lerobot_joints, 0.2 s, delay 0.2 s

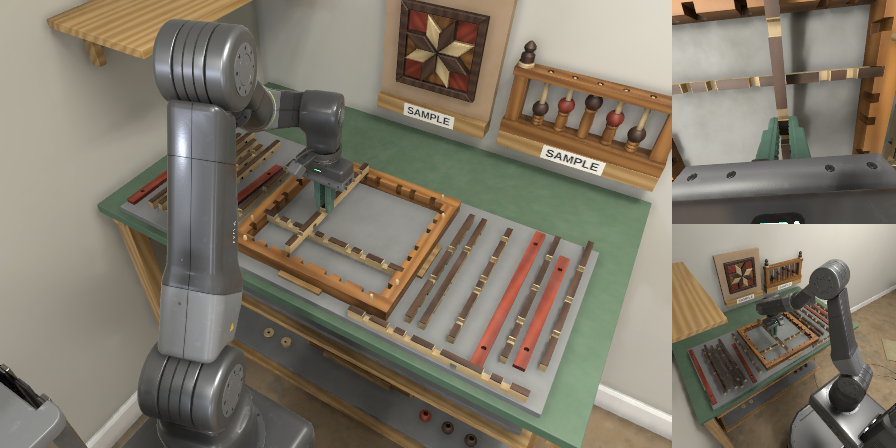R joints -18 36 85 0 61 -162, 543 90 901, -3 0 -100, 0 100 0, 11. Torso joints 395. Base. Camera -165 -384 1661, 61 39 -69, 53 -85 -1
{"j1.pos": -17.9, "j2.pos": 35.6, "j3.pos": 85.4, "j4.pos": 0.4, "j5.pos": 60.6, "j6.pos": -162.4, "grip.pos": 10, "t1.pos": 394.5, "forward.pos": 0.0, "left.pos": 0.0, "turn_left.pos": 0.0}

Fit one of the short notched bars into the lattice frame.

{"j1.pos": -17.9, "j2.pos": 35.7, "j3.pos": 86.0, "j4.pos": 0.7, "j5.pos": 59.6, "j6.pos": -162.6, "grip.pos": 0, "t1.pos": 394.5, "forward.pos": -0.2, "left.pos": 0.0, "turn_left.pos": 0.0}
